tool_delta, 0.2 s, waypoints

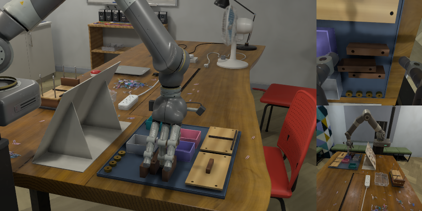R 36 514 989, 0 100 0, -31 0 -95, 116, tips 0 -71 176, 30 125 157, 0 69 178, -30 124 157. Base. Camera 609, 0 35 94, 100 0 0

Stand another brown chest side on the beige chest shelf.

R500499503500500500501t500501500i500500500m500500500r500500500 B500500500
